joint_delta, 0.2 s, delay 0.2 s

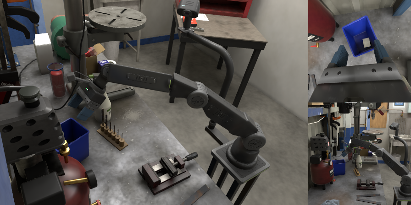R joints 33 52 33 29 61 136, 598 -342 231, 70 6 -72, 8 -100 0, 70. Camera 778 350 839, -47 -63 -62, -85 52 11

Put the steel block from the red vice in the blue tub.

R505479519502506496500
